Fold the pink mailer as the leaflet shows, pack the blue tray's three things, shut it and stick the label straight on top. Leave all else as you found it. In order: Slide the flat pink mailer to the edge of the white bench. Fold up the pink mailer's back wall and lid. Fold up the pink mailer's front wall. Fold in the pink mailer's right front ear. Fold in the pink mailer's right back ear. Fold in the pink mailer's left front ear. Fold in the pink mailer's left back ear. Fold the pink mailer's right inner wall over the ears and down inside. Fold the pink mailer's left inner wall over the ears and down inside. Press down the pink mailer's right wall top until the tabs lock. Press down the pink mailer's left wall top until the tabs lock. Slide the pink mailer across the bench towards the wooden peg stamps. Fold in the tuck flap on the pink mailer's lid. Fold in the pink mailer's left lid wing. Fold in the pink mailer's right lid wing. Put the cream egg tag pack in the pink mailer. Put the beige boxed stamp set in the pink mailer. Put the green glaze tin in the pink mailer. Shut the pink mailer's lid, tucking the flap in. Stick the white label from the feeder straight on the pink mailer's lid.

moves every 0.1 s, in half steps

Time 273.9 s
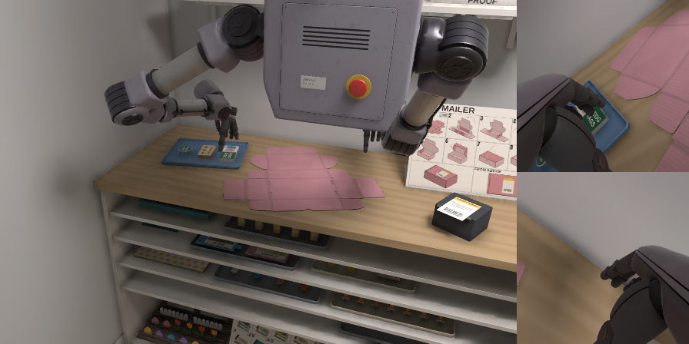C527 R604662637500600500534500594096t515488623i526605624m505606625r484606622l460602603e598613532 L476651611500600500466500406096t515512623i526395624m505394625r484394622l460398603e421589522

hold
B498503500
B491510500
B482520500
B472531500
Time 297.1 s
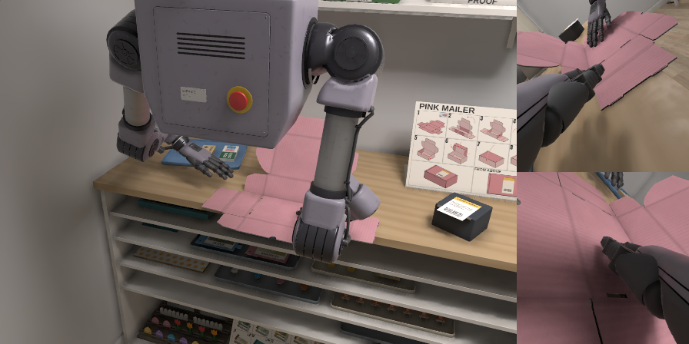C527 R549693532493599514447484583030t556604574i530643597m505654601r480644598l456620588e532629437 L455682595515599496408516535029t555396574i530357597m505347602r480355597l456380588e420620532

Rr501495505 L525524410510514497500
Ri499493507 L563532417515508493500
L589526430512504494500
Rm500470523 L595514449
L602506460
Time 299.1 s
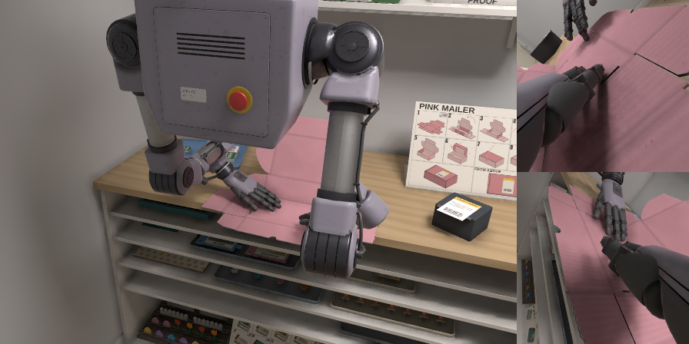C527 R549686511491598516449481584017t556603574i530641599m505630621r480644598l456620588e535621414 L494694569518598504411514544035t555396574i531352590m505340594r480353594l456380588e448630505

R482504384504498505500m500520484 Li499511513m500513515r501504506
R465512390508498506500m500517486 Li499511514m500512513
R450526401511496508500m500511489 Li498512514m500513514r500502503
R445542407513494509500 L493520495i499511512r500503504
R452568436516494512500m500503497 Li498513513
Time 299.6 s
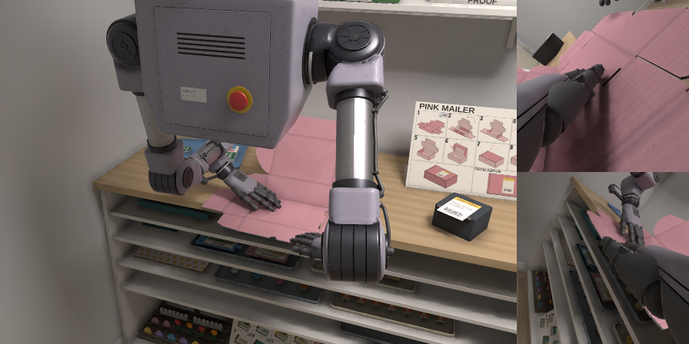C527 R539690485485596524448471581029t556604574i530643597m505652603r480644598l456620588e538605393 L495694569519598503411516544033t555396574i531353593m505343597r480355598l456380588e448630505

R462590468520494514500 Li498513513r500502502
R472596515520494514500 Li498512513m500512513r500503503
R479582544516496512500 Lm500513514r500502501
R484550543510496510500
R493520517 Li498513514m500514515r500503502
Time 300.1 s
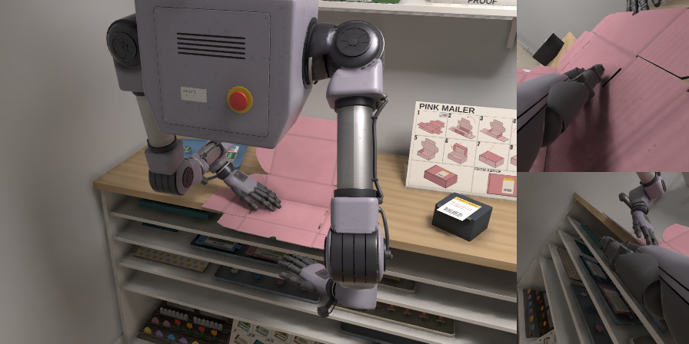C527 R531710487475589537449455573030t556604574i530643597m505653602r480644598l456620588e542615405 L495694569519598503412516544032t555396574i531354593m505343597r480355597l456380588e448630505

Lm500515516
R500500497 Li498514515r500504504
R498500506 Li498515516m500517517
R493502534 Li498516516m500518518
R487498560 Li498515515m500518518
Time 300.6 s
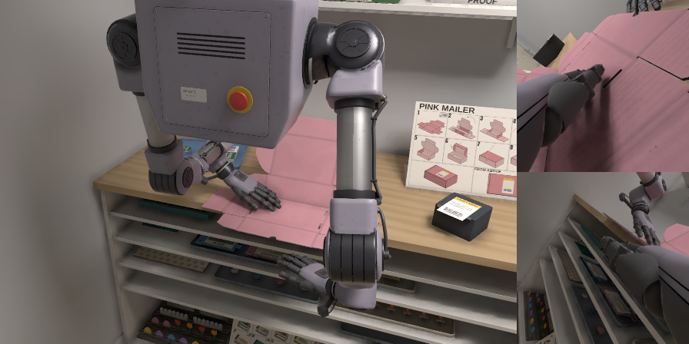C527 R531710490474589537449455573030t556604574i530643597m505653602r480644598l456620588e541617407 L495694568520598503412517544031t555396574i531355595m505345599r480357599l456380588e448630506

R486464544498500499500 Li498514514m500518518l500501500
R490426503495500497500l500499500 Li498515514m500518517
R504402488490498493500 Lm500519518
R517400510485494490500r500501499l499502497 Ll499496495
R524412542482488484500r500502498 Li498516515m500519517r500501502
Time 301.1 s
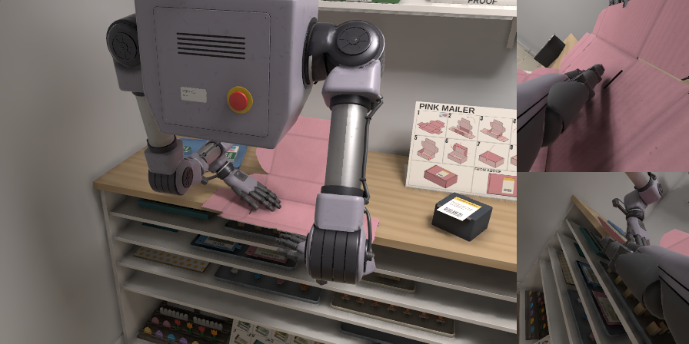C527 R531694495477593530445462575030t556604574i530643597m505653602r480642601l457617591e533613402 L495693568520598503412517544030t555396574i530356596m505345601r480358600l457382591e448630506

R525430562481486482500r500504495l499505494
R528454574483484483500r500501498l499506492 Li498517515m500519517r500500501
R535476571484482484500l498507491 Lr500498499
R538494561486482488500l498507491 L489526495506500519500r500498498
R533504553490486490500l498507490 Lm500519516r500498498
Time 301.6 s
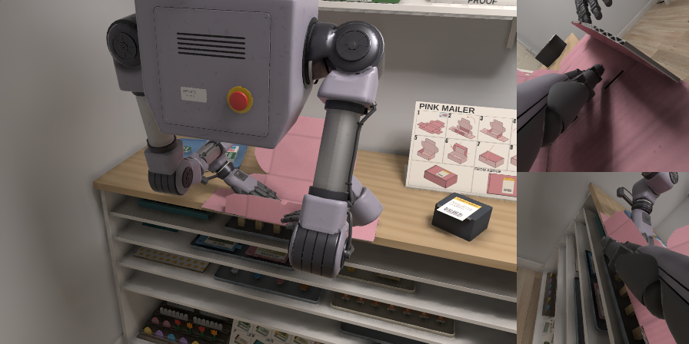C527 R540684509488598513431482570030t556604574i530643597m505653602r480645597l456619589e529622419 L495693568521598503411517543029t555396574i530357597m505346602r480356599l456380588e447630506

R524510539495492494500r500500501l499505491 Lr500499498
R511514525497496498500l499504493
R502520511
R499524502r500500499l500501496 Lm500519517
R496516495r500497503 Li498515514
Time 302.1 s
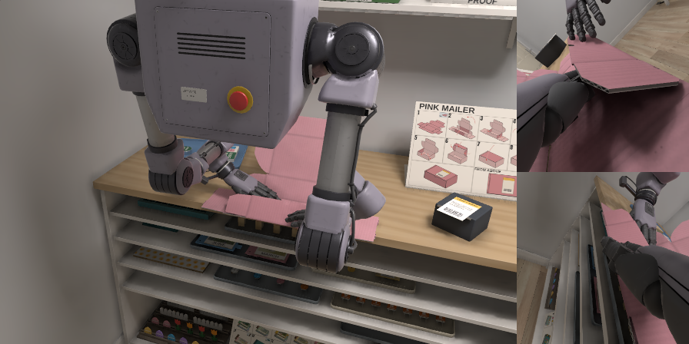C527 R543686515490599510428485568030t556604574i530643597m505653602r480647596l455625580e532626426 L496693568521598502412518543029t555396574i530357597m505347602r480356597l456380588e448630506

R493502490r500498502l500499500
R488486479499502502500l500499503
R479478463500506503500r500497503l500499503 Lm500519517
R465486449506510509500r500499501l500499504
R456500442509514511500
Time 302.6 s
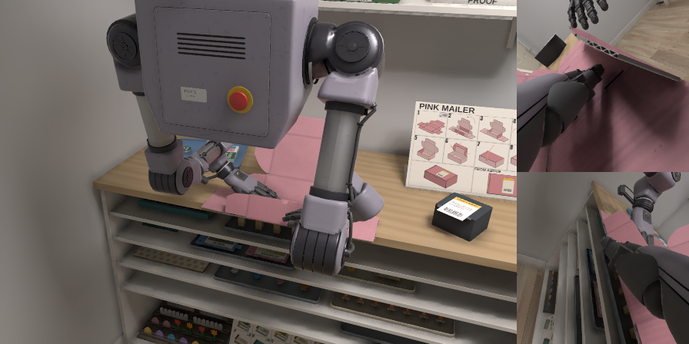C527 R539683509488598513431482570030t556604574i530643597m505653602r480644598l455624581e529622418 L495693569520598502412517543029t555396574i530357597m505346601r480355597l456380588e448630506

R465508446507514510500r500501499l500499503
R478510455504512505500l500499501
R498508464502508501500l501498503 Lm500520518
R513508465500506500500
R528508464500506500500
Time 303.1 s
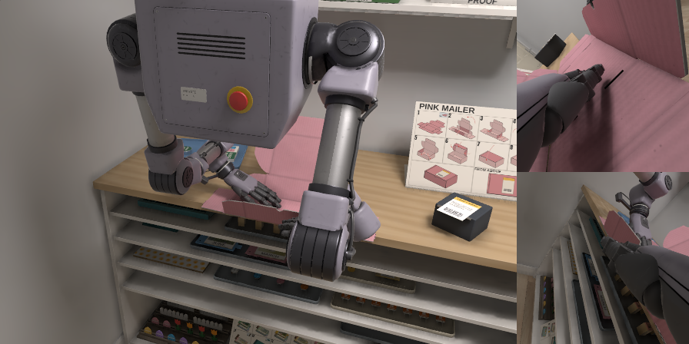C527 R536685498485597519439476575030t556604574i530643597m505653602r480645598l456623585e528614405 L495693569520598502412517543029t555396574i530357597m505346601r480355597l456380588e448630506

R541508463
R555508460500504500500 Li498516514
R571506459
R586506458
R595506459 Li498516514
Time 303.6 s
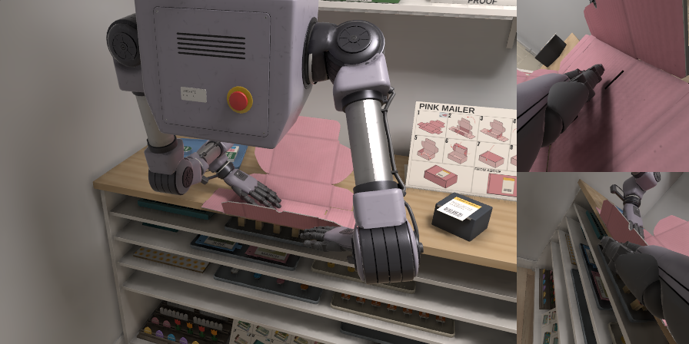C527 R551686489486597519441476577030t556604574i530643597m505653602r480645597l456622586e555606394 L496693568520598502412517543029t555396574i530357597m505346602r480355597l456380588e448630506

R563504473500502500500
R523502489
Lm500520517
Li498515514
hold
hold
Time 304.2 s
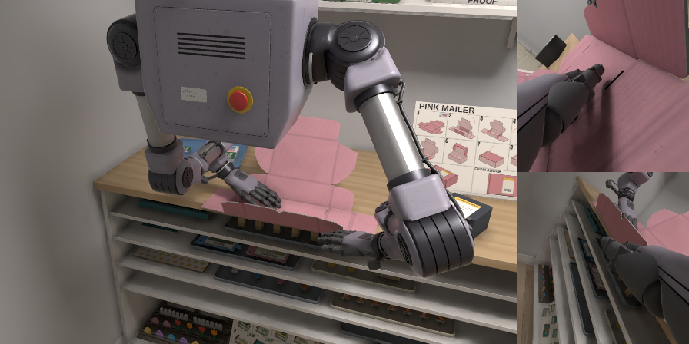C527 R560687486486597520442476578030t556604574i530643597m505653602r480645597l456622586e568601393 L496693569521598502412518543029t555396574i530357597m505347602r480355597l456380588e447630506

R498500496
R495502494
hold
Li498515513
hold
hold
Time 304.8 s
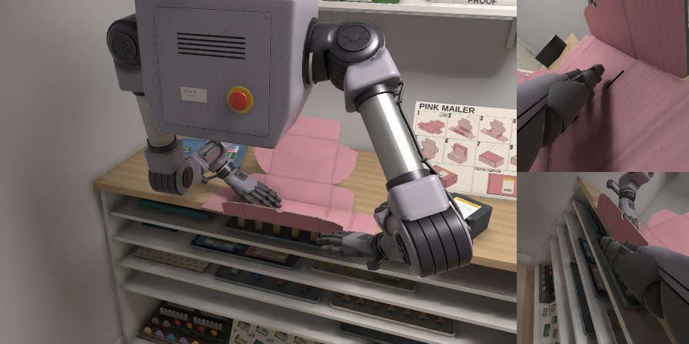C527 R559687485486597520442476578030t556604574i530643597m505653602r480645597l456622586e567601393 L496693568521598502412518543029t555396574i530357597m505347602r480355597l456380588e447630506

R494532530499494502500
R492556563499488502500
R520534583499486502500
R560492574498488499500 Lm500519517
R571474580498488499500l500501499
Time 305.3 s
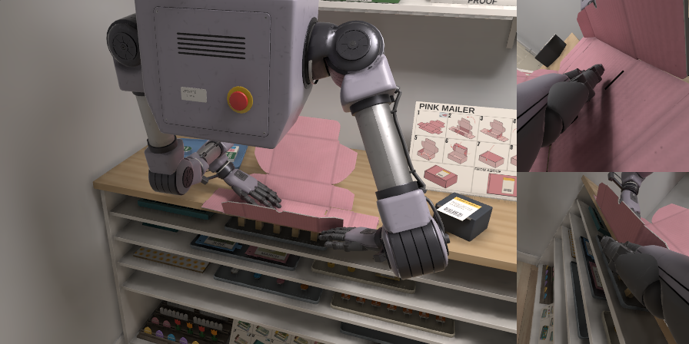C527 R566692501484597517435477572030t556604574i530643597m505653602r480644598l456622586e567613407 L496693568520598503411517543029t555396574i530357597m505347602r480355597l456380588e448630506

R551476597500484500500l500500499
R520482607505480496500m500500499 Li498515514
R496488610510480493500m500501498
R466496603511482491500m500502498
R443500597515484489500m500501499 Li498514514m500520517
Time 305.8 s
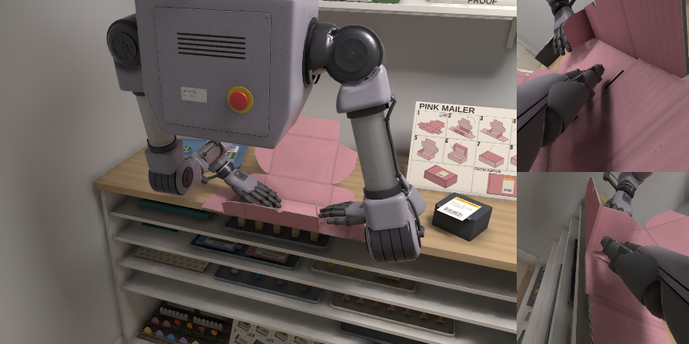C527 R567688528486597521422476558030t556604574i530643598m505654602r480645597l456622585e566626432 L496693569521598503412517543029t555396574i530357597m505346602r480355597l456380588e447630506

R425506582516486487500
R419510555516488487500
R429514521514490490500t499501500i500501499 Li498515514
R450516491510494493500 Li498516514
R483512478501498498500
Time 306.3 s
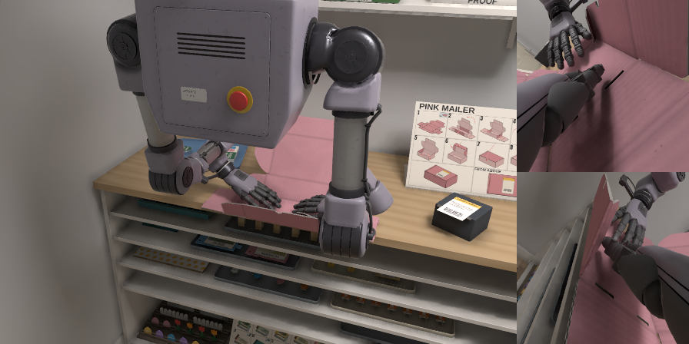C527 R552691537491595531416476549029t554604574i530644596m505653602r480645597l456622585e545631443 L496693569521598502412517543029t555396574i530357597m505347602r480355597l456380588e448630506

R513502482493498503500t501500500i500499500 Li498515513
R554490479480498508500t502499500 Li498514513
R585484470469496512500
R604480464470498511500
R608478461478498507500i500499501
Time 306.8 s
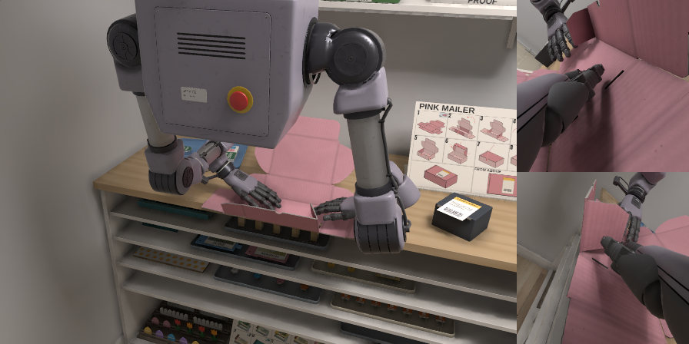C527 R569688530484598513417480551029t556604574i530643597m505653602r480645597l456622585e563629443 L496693569520598502412517543029t555396574i530357597m505347602r480355597l456380588e448630506

R605480462487500501500i500500501
R608480466492500494500
R600482473493500490500i500501500
R588486484494500491500t499500500
R573494518496502492500
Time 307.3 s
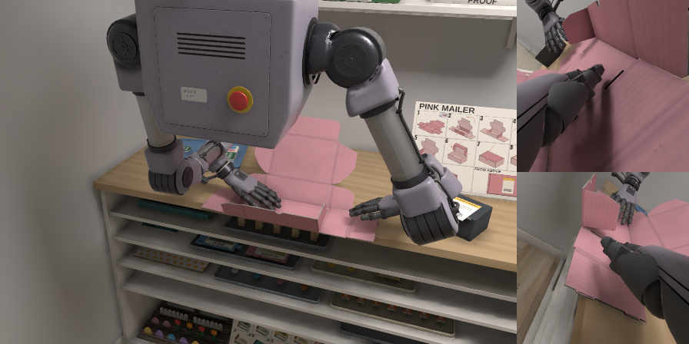C527 R595683523489599506416487552030t555604574i530643597m505653602r480645597l456622585e585620440 L496693569521598503412517543029t555396574i530357597m505347602r480355597l456380588e447630506

R568500553 Lm500520518
R556504584498502496500
R544506597498504499500
R523512602500504500500 Ll500501500
R506520599502502501500
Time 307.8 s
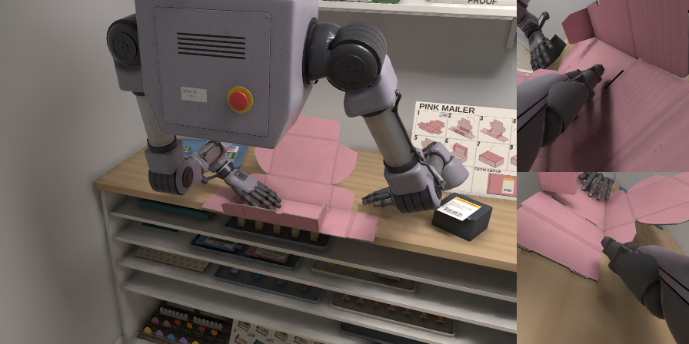C527 R607685546490599506417488555030t555604574i530643597m505653602r480645597l456622585e587619467 L495693569520598503412517543029t555396574i530357597m505346602r480355597l456381589e448630506

R474526592504500505500 Li498515513
R445528567505498506500 Ll499496495
R429520506504496505500
R429504448503494502500
R435492405502494504500 Lm500521518
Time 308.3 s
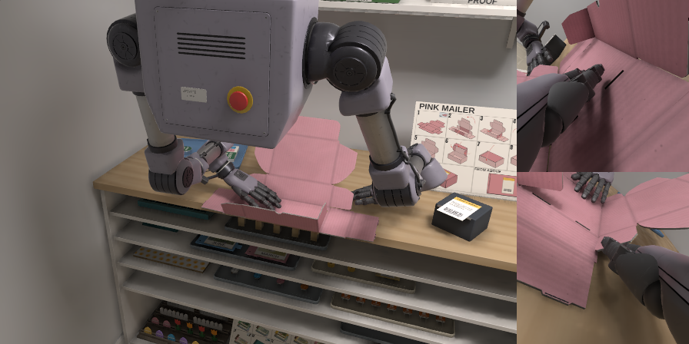C527 R593688551486599509416483552030t555604574i530643597m505653602r480645597l456622585e580621476 L496693569520598503412517543029t555396574i530357597m505346602r480355597l456380589e448630506

R437482399504494505500i500499501
R429484423503494510500
R416492460500494514500 Li498515513
R403500492494492515500i500501498 Li498515513
R397506508489488512500i500501498 Li498515514
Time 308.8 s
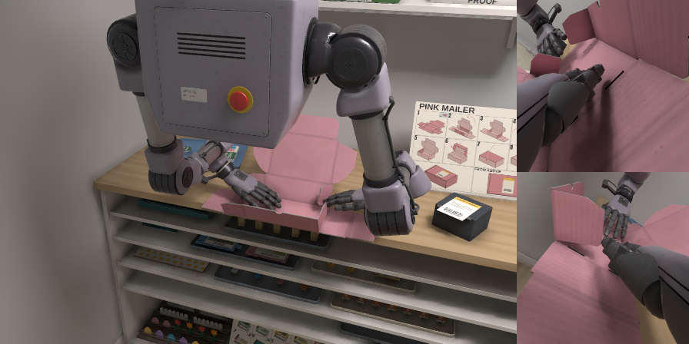C527 R572686539476597507415476547029t555604574i530642598m505652603r480645597l456622585e571627457 L496693568521598502412518543029t555396574i530358597m505347602r480355597l456380588e447630506

R393518520486484510500m500501499 Lm500520517
R400528527484482508500
R436520521489486505500 Li498514513
R479508505496496499500l500499501
R531494478507504493500
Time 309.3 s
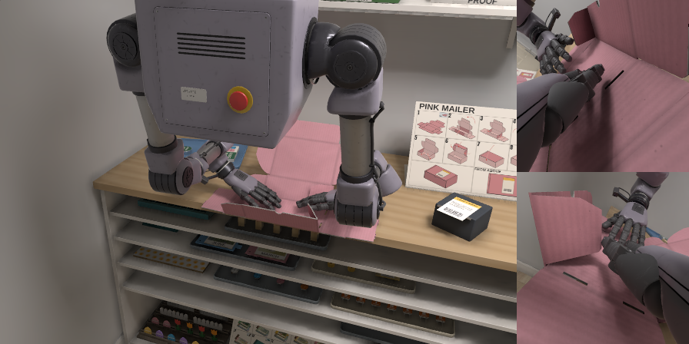C527 R556690543472596497412476541030t555604574i530643597m505653602r480645597l456622585e557630469 L496693569521598503412517543029t555396574i530357597m505347602r480355597l456380588e448630506

R564484457518508486500t501500500
R579464441518508486500l500500501
R566442441513506489500l500501500
R537420458
R503410482501500498500t499500500
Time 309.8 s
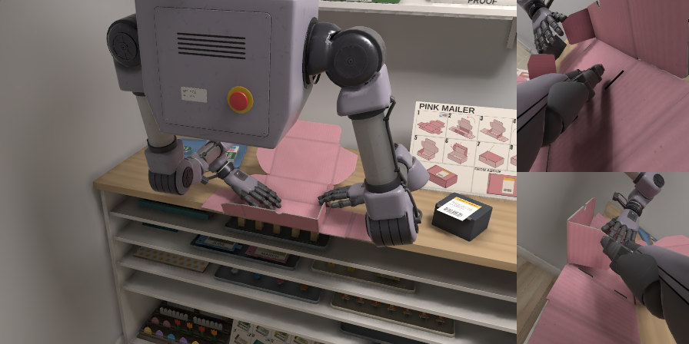C527 R571676532482598509412480543030t556604574i530643597m505653602r480645597l456622586e570627448 L496693569521598502412518543029t555396574i530357597m505347602r480355597l456380588e447630506

R464412513500498497500 Li498514513
R440428533498496496500
R449454530
R479482512
hold
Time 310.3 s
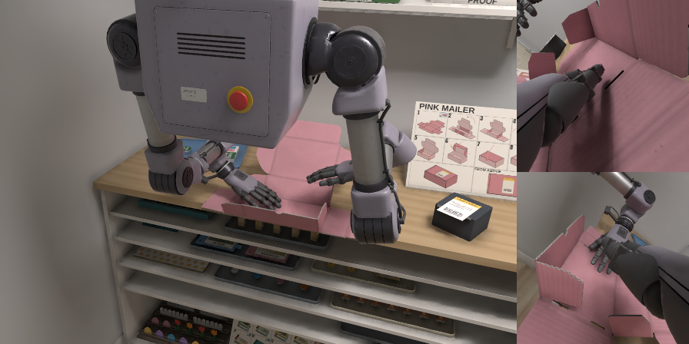C527 R562663537484598507411482541030t555604574i530643597m505653602r480645597l456622586e564629452 L496693569520598503412517543029t555396574i530357597m505347602r480355597l456380588e448630506

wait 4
R501502498
hold
hold
hold
Rt504498501i500499502
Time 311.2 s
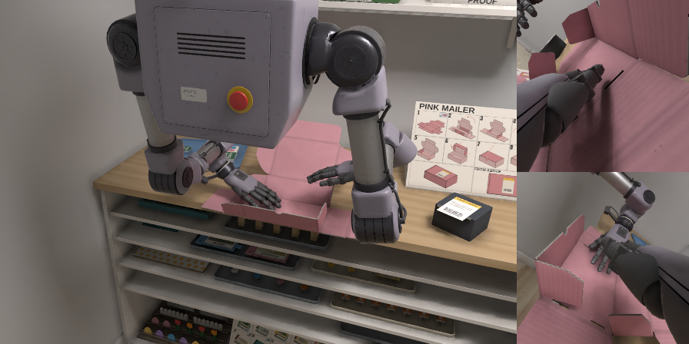C527 R563663537483598507411482541030t555604574i530643597m505653602r480645597l456622586e564629452 L496693569520598502412517543029t555396574i530357597m505347602r480355597l456380588e447630506

Rt519481512i499491511m500493507r500498502 Lm500521517
Rt522453530i497479519m500479516r501489511l501497504
Rt500424544i496470523m500470519r502478518l502491510
Rt456410540i497472517m500462516r503473518l504484515 Lm500521518
Rt445428522i498484508r503473514l504484513 Lm500522518
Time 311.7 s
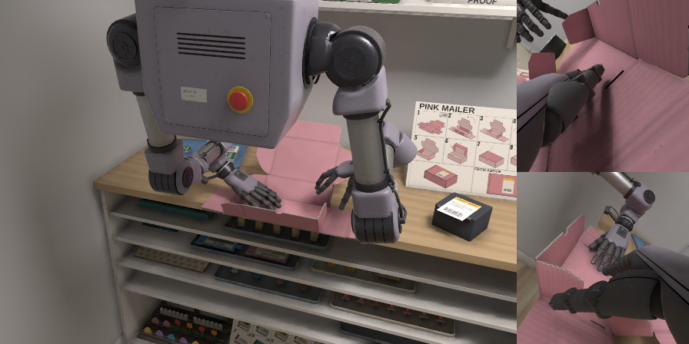C527 R563663537484598507411482541080t550517624i526608623m505616624r483620617l458610598e564629452 L496693569520598502412517543029t555396574i530357597m505347602r480355597l456380588e448630506

Rt457457504m500484503r502482507
Rt482480497l501495503
Rt489493498 Lm500522519
R477512505498498496500l500499501
R439530520494496488500l500499501 Li498513512
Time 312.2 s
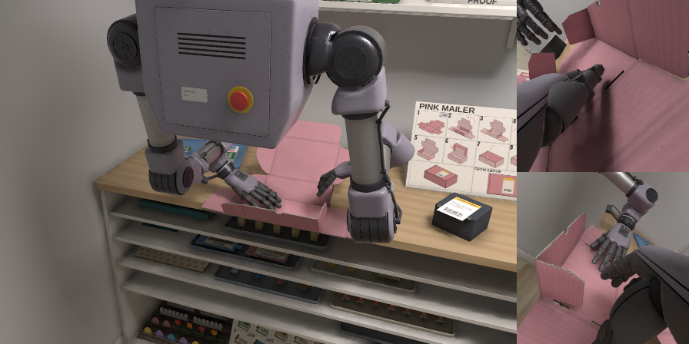C527 R560665538485599507410484540096t516488623i526605624m505606625r484606622l460603603e561630454 L496693569521598502412518543029t555396574i530357597m505347602r480355597l456380588e447630506

R423554529493494483500 Lm500521518
R443578521491490479500
R476584510491492481500
R490564503495496489500
R497542498499498494500
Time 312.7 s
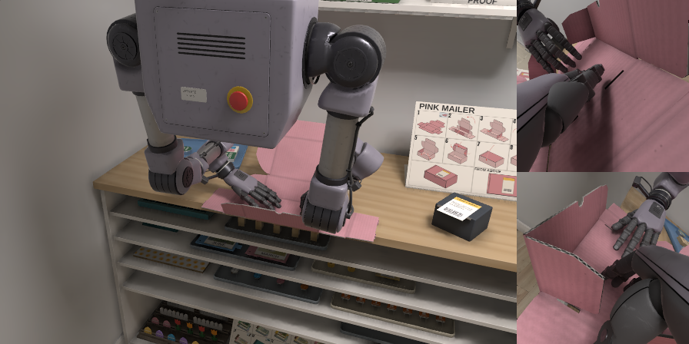C527 R551682542498600500407498536096t515488623i526606624m505606625r484606622l460602603e539631466 L496693569520598503412517543029t555396574i530357597m505347602r480355597l456380588e448630506

R500526497
R501518496 L489512495504498515500
Rm500500502 L491482491501496508500
R498516496 L478468497503496507500
L456472510i499510508
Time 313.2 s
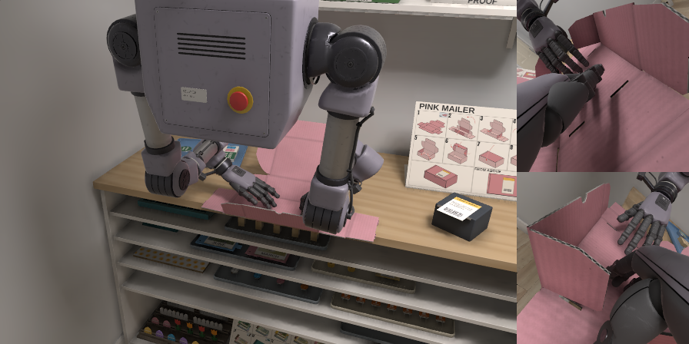C527 R551682542498600501406498535096t515488623i526606624m505606624r484606622l460602603e539631466 L493688568521598502411518541015t555396574i529369609m505363617r480355597l456380588e446631504

L433482521503500507500i500495496m500505504
Rm500500502 L412486531i501490492m500499500
L396490536i501489491m500491493
Rm500500502 L393492537i501493493m500484486
Rm500500502 L402492531500498500500i501496495m500485486
